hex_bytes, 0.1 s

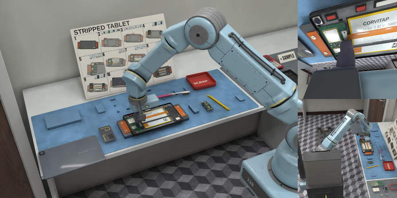R -54 843 992, 0 100 0, 92 0 39, 0. Base. Camera 877, -1 60 80, 100 2 0

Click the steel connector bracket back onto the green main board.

7F4800828800800800FF2800800800
